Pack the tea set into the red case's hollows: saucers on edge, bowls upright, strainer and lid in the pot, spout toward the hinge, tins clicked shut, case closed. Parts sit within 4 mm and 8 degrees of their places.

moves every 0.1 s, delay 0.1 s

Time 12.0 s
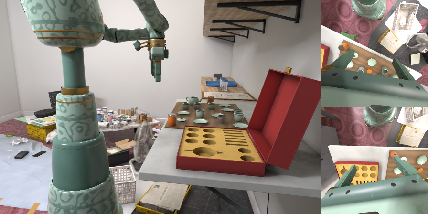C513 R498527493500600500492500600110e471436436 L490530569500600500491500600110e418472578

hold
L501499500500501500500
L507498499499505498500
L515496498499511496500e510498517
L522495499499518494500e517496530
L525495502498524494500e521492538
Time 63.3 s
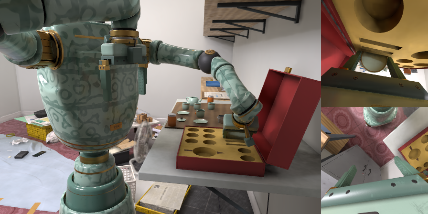C513 R480527395500600500563500578110e424484351 L574578460513570570402500518074e550508484

hold
L499500501500500500510
L499500501500500500509
hold
L500500500
L500494500
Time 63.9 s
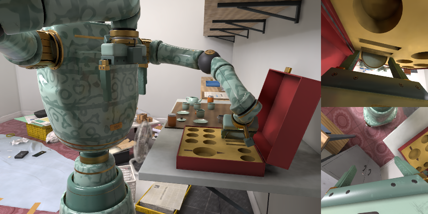C513 R480527395500600500563500578110e424484351 L573578460513570570402500518083e550508484

L500483500e502482502
L500474501e504476503
L499472502500499500500
L499477509499496500500
L498483519499492500500
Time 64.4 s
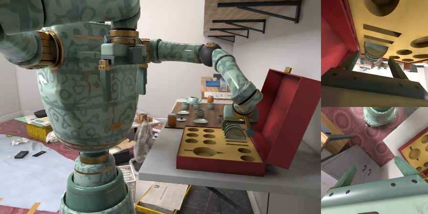C513 R480527395500600500563500578110e424484351 L573568460512570570401500517083e552498487

L495490533499487500500
L492495547499481500500
L489500556498477500500
L485504559498475500500
L483506558499474501504
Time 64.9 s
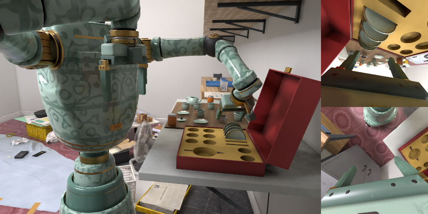C513 R480527395500600500563500578110e424484351 L569564483491573568401501485083e559491512

L481507557499474501500
L480508557499474501500
L480507557500474501500e491508565
L479505557501474501507e484514568
L478504556501474501500e477514567
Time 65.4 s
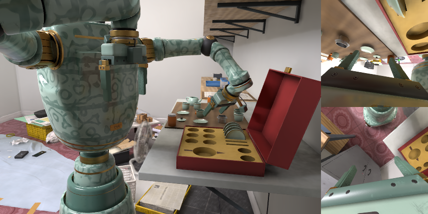C513 R480527395500600500563500578110e424484351 L558568514460574554419500441094e555494547

L477504555501474501500e469514566
L477504554501474501500
L477505555501474500500
L478506555501474500500
L479507555501474501500e451509544
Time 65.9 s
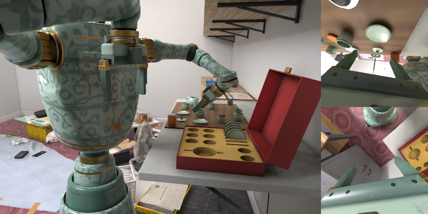C513 R480527395500600500563500578110e424484351 L545571544439573529457500410094e532502580

L480509555501476501500
L482511554501478501500
L482513552501479502500
L483512545501482502500
L487509533501488501500e479506509
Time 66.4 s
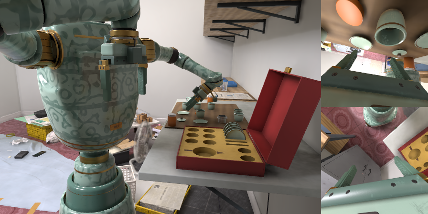C513 R480527395500600500563500578110e424484351 L536576569430572502496499400094e514503592

L492506519501493501500
L497502508
L499500502
hold
hold
